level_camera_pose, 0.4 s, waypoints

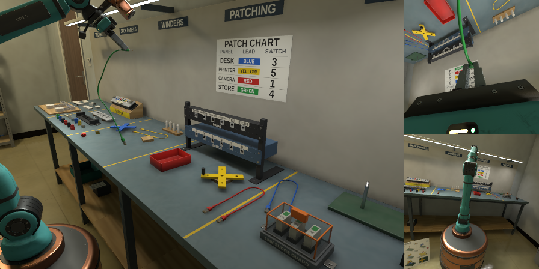R -319 -23 1080, 60 74 29, -44 1 90, 12. Base. Camera 1284, 0 31 95, 100 0 0
R420494520560574529456501590012 B500500500

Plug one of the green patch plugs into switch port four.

R421494520560574529456501590000
